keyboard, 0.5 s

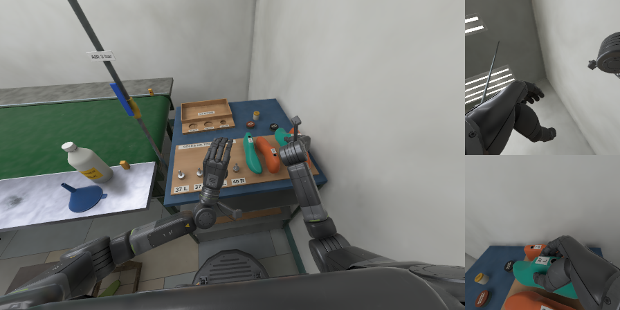R 261 482 504, -18 57 80, 98 8 16, 31, tips 16 25 124, 20 69 125, 4 72 125, -12 74 122, -28 75 109. L -14 396 355, 28 -1 96, -6 100 2, 70, tips 15 -4 124, 21 -89 125, 4 -89 125, -12 -90 122, -27 -92 108. Base. Head -5 50. Camera 1455, 0 77 64, 100 0 0

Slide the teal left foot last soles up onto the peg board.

R> a30 r20 s8 k1 q2 j19 x14 L> d12 r1 w12 j1
